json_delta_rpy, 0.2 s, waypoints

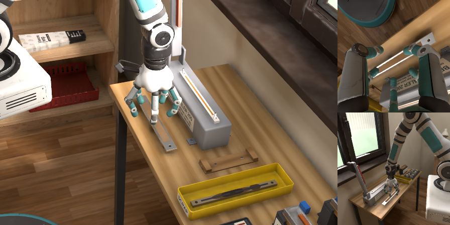R 459 -113 69, 0 0 -100, 97 -25 0, 83, tips 0 -51 146, 46 -15 146, 29 40 146, -29 39 146, -46 -15 146. Base. Camera -294 -1063 1051, 50 59 -63, 80 -60 7

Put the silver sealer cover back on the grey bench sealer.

{"arm": {"position": {"x": 0.1, "y": -0.3, "z": 0.0}, "rotation": {"roll": 0.0, "pitch": 0.1, "yaw": 0.0}, "grip": 0.56, "thumb": {"thumb_x": 0.0, "thumb_y": -1.7, "thumb_z": 0.0}, "index": {"index_x": 3.2, "index_y": -1.4, "index_z": 0.5}, "middle": {"middle_x": 1.3, "middle_y": 2.1, "middle_z": 0.3}, "ring": {"ring_x": -2.2, "ring_y": 2.6, "ring_z": 0.5}, "little": {"little_x": -3.2, "little_y": -1.4, "little_z": 0.5}}, "base": {"forward": -0.1, "left": 0.2, "turn_left": 0.0}}
